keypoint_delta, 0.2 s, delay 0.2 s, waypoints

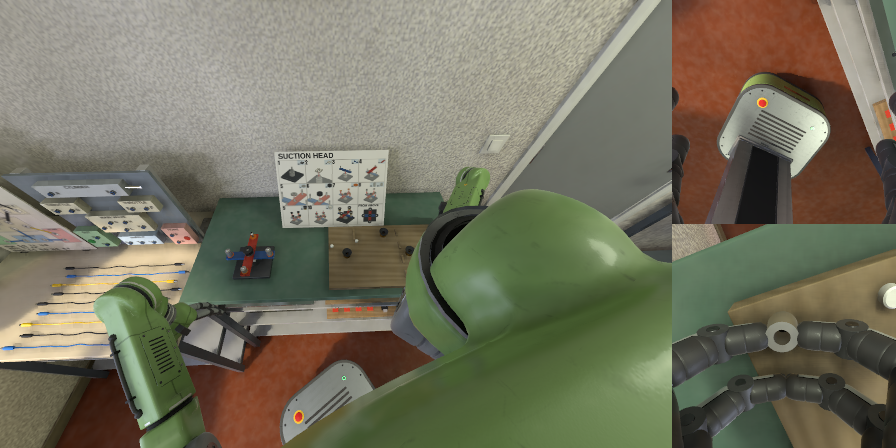R 432 724 549, 0 100 0, -26 0 -97, 12, tips 18 -14 131, 18 14 130, -18 7 131, -18 -5 131. L -388 674 145, 0 100 0, 44 0 90, 126, tips 18 74 147, 18 -74 147, -18 -74 147, -18 74 147. Base. Head -35 52. Camera 744, 0 79 62, 100 0 0

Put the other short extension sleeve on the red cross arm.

R448468495497499488504499511t500506497i500491496m500492495r500509495 L500500500499501500499500500 B500500500
